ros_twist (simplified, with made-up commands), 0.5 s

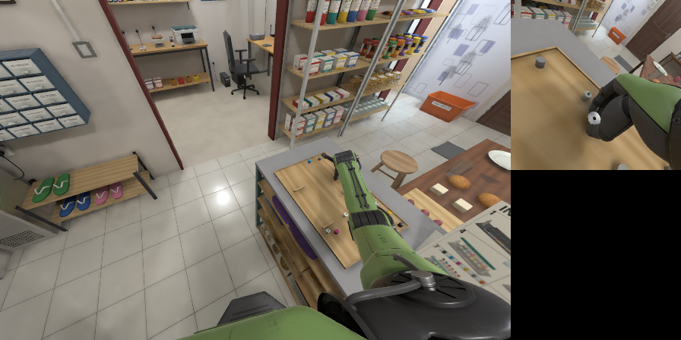R 569 -535 23, 0 0 -100, 47 -88 0, 21, tips 15 30 124, 24 65 125, 6 65 125, -10 40 65. Base. Camera 126 -16 683, 65 -14 -75, -21 -98 0

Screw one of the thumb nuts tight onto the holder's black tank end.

twist: {linear: {x: 0.000, y: 0.001, z: 0.005}, angular: {x: 0.00, y: 0.00, z: 0.00}}
gripper: {position: 0.003}
thumb: {thumb_x: 0.002, thumb_y: 0.014, thumb_z: -0.004}
index: {index_x: 0.000, index_y: -0.009, index_z: -0.002}
middle: {middle_x: -0.002, middle_y: -0.007, middle_z: -0.002}
ring: {ring_x: 0.000, ring_y: 0.000, ring_z: -0.008}
cmd_vel: {linear: {x: 0.000, y: 0.000}, angular: {z: 0.000}}
